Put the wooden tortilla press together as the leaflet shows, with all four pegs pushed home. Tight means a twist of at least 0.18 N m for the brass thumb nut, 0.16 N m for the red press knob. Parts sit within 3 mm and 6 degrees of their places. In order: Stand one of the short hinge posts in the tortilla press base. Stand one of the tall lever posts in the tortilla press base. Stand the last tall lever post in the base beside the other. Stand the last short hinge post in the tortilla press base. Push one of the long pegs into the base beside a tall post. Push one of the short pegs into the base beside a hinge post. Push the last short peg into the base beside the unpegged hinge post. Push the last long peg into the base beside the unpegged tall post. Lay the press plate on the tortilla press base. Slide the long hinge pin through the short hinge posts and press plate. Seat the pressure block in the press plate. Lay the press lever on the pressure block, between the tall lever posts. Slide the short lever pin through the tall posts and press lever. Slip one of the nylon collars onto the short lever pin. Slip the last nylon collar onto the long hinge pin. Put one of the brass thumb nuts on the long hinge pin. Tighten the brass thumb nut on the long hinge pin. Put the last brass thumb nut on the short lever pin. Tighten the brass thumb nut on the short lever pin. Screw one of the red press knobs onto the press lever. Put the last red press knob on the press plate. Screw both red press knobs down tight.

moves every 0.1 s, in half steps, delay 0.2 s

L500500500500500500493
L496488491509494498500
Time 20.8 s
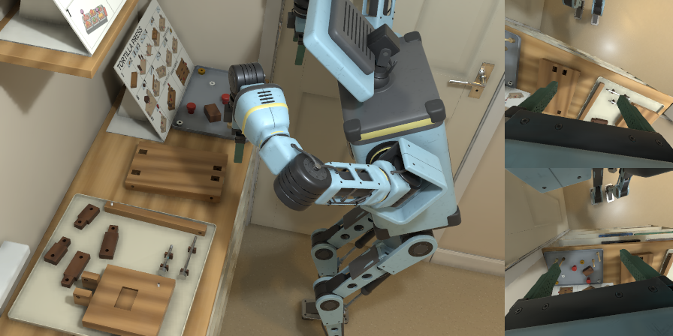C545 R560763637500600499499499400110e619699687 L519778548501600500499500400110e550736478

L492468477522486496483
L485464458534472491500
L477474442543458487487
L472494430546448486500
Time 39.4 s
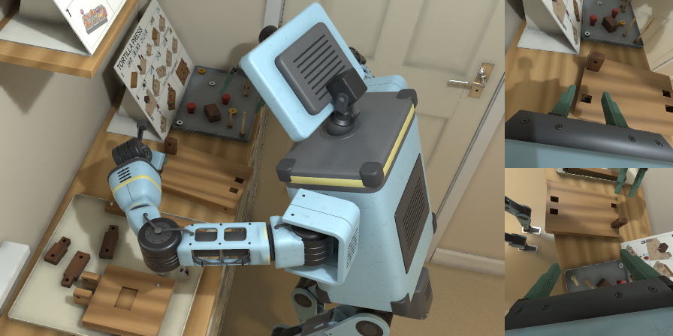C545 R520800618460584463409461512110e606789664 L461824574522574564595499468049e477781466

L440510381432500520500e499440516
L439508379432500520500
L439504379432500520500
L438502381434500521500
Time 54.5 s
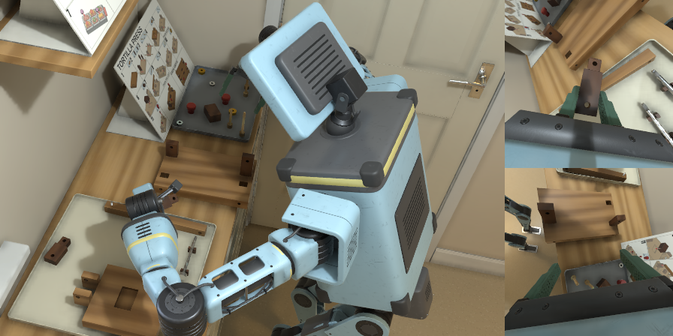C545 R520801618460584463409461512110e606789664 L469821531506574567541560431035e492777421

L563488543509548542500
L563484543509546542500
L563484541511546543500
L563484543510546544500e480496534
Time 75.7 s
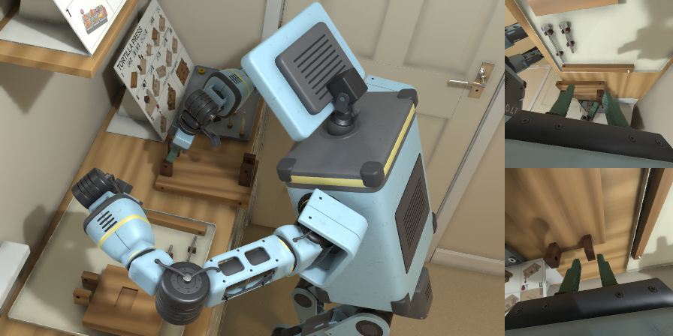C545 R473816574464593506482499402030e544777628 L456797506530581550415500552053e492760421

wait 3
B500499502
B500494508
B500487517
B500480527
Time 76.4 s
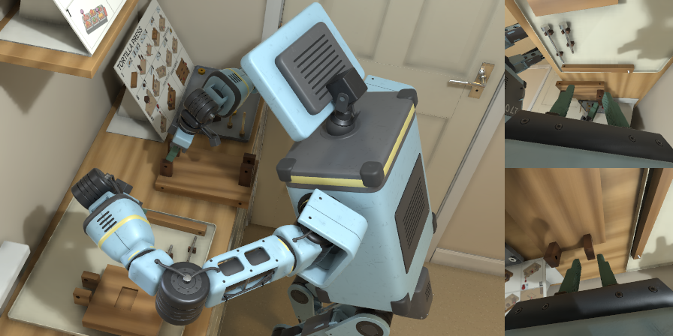C545 R473816574465593506482500402030e543777628 L456798506530581550414500552053e492760421

B500474534
B501470540
B501468542
B501469542
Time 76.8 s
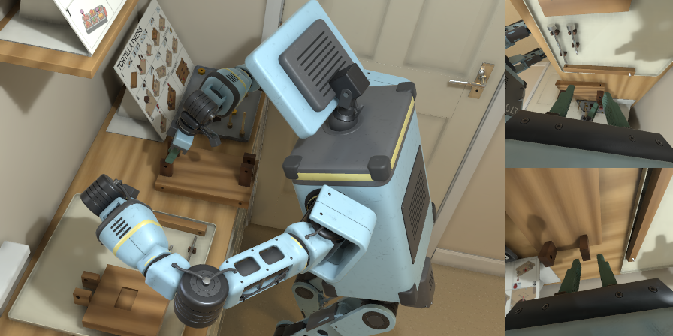C545 R473816572464593503490500401030e539777630 L461798502526581552411500545053e503760421

B501471539
B501475533
B500481525
B500489516
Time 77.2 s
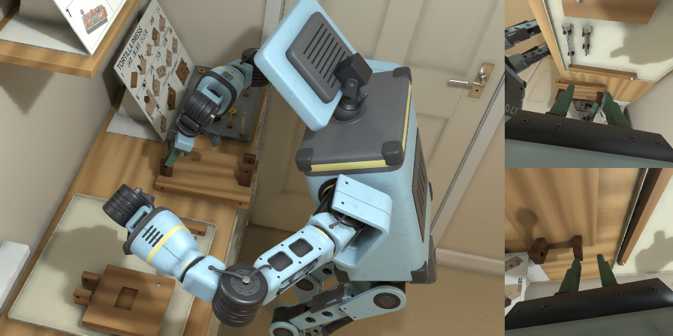C545 R472816568464593499502500400030e530777634 L470797497519581555406500533053e521760422

B500496507
hold
hold
hold
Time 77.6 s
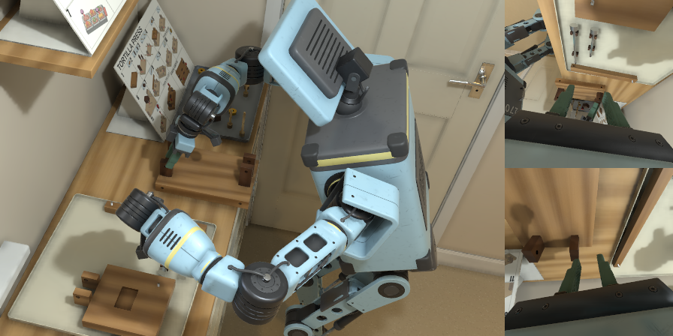C545 R472816566464593497508500400030e526777636 L473797496516582556404500528053e529760423

hold
R518498524490508493500
R539498546480518484500
R553498569474526474500
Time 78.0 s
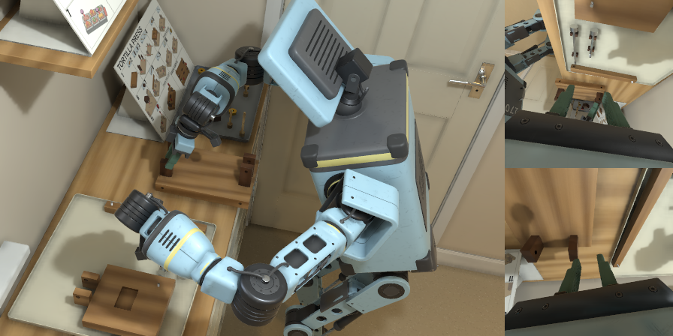C545 R472816566464593497508500400030e526777636 L473797495516581556404500528053e529760423

R564496581470532467500
R569494586469534464500
R571494587471534463500
R573492587474534459500
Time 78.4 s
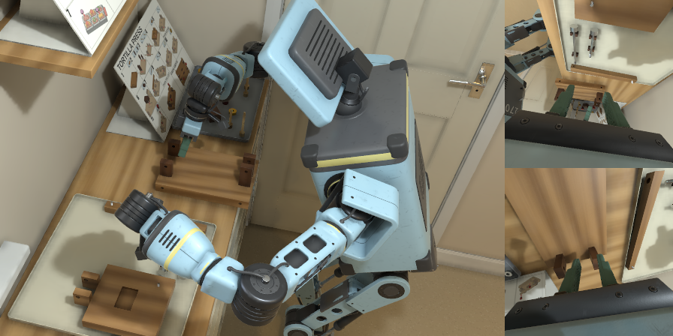C545 R483816580479597484487481403030e534781652 L473797495516581556404500528053e529760423

R571492587477534456500
R571492589480532455500
R571490589482532453500
R571490589485530452500
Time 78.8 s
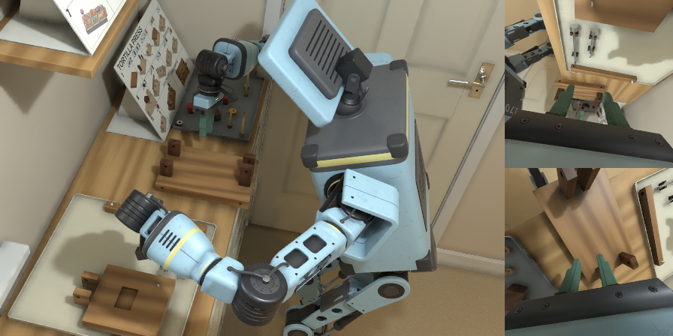C545 R499814599502594467456471415030e549785670 L473797495516581556404500528053e529760423

R571490587486530452500
R568494584489528451500
R561500578492524454500
R544514556495516465500
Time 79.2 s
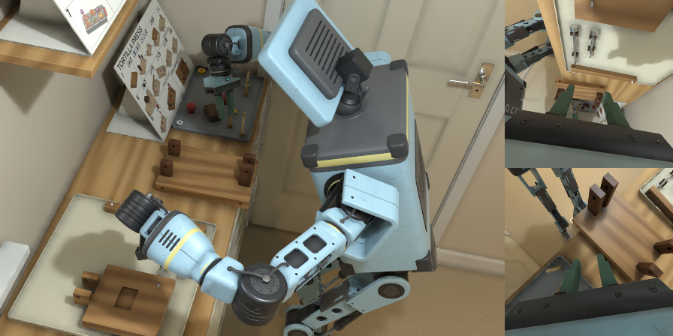C545 R514812618524585453429482432030e565786682 L473798495516581556404500528053e529760423

R526522532497508481500
R511516513498502491500
R503506505501500496500
R500502500
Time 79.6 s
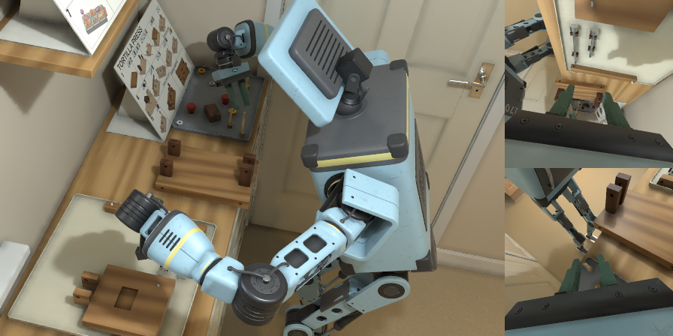C545 R524814631537575445418499442030e575786686 L473797496516581556404500528053e529760423

hold
hold
hold
R507520498e511498505
R514538496498502501500
